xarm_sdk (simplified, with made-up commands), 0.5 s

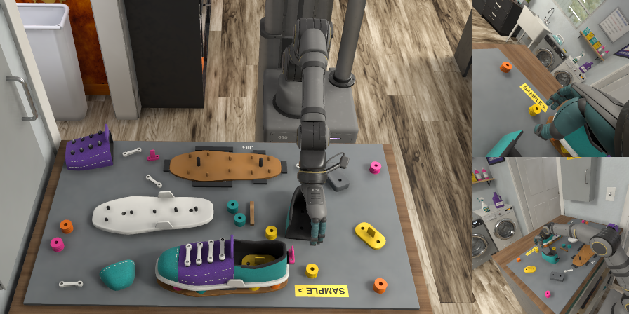R 656 -2 960, 13 0 -99, 99 2 13, 41, tips 13 13 104, 18 66 105, 3 67 105. Base. Camera 1361 -174 1997, -67 -1 -75, -2 100 1
arm.set_servo_cartesian([655.9, -1.7, 959.7, 172.8, 0.1, 91.1])
arm.set_gripper_position(432)
arm.move_thumb(12.8, 13.3, 104.3)
arm.move_index(17.7, 66.2, 105.2)
arm.move_middle(3.5, 67.4, 104.9)
base.move(0.0, 0.0, 0.0)

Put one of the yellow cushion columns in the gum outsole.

arm.set_servo_cartesian([712.3, -0.5, 914.1, 170.2, -0.3, 91.1])
arm.set_gripper_position(443)
arm.move_thumb(12.8, 12.7, 104.5)
arm.move_index(17.7, 66.8, 105.5)
arm.move_middle(3.5, 67.0, 104.8)
